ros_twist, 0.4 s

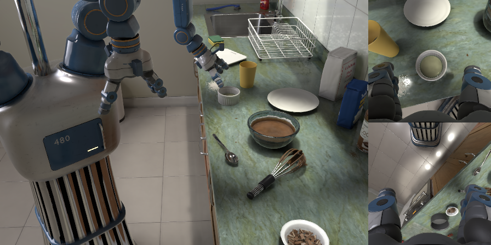R 441 76 331, 0 0 -100, 0 100 0, 115, tips 0 -72 116, 15 70 117, -15 70 117. L 139 622 114, 46 45 -77, 70 -71 0, 115, tips 0 72 116, 15 -71 117, -15 -71 117. Camera 1100 -250 720, -69 49 -54, 59 80 -3

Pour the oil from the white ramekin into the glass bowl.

right_twist: {linear: {x: 0.000, y: 0.000, z: 0.000}, angular: {x: 0.00, y: 0.00, z: 0.00}}
right_gripper: {position: 0.115}
right_thumb: {thumb_x: 0.000, thumb_y: 0.000, thumb_z: 0.000}
right_index: {index_x: 0.000, index_y: 0.000, index_z: 0.000}
right_middle: {middle_x: 0.000, middle_y: 0.000, middle_z: 0.000}
left_twist: {linear: {x: 0.025, y: 0.020, z: -0.083}, angular: {x: 0.00, y: 0.00, z: 0.00}}
left_gripper: {position: 0.111}
left_thumb: {thumb_x: 0.000, thumb_y: -0.015, thumb_z: 0.007}
left_index: {index_x: 0.000, index_y: 0.014, index_z: 0.004}
left_middle: {middle_x: 0.000, middle_y: 0.014, middle_z: 0.004}
